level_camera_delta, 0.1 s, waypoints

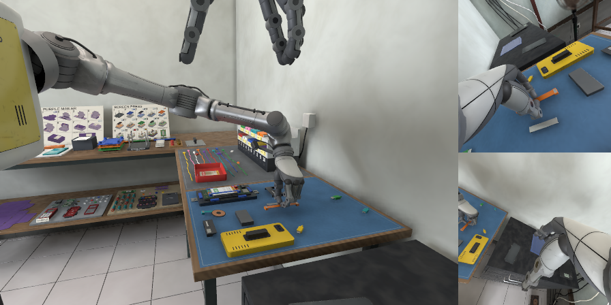R 10 -45 313, 0 100 0, 100 0 4, 104, tips 9 -10 133, 25 112 135, 7 113 135, -11 113 131. L 154 337 646, -13 99 -7, -29 3 96, 0, tips 18 -40 122, 19 -60 123, 7 -47 75, -11 -44 66. Base. Camera 364, 0 25 97, 100 2 0

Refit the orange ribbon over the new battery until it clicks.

R500500500500500500500 L483479511500499500501t500497500i500502499m500500501r500500500 B501499500
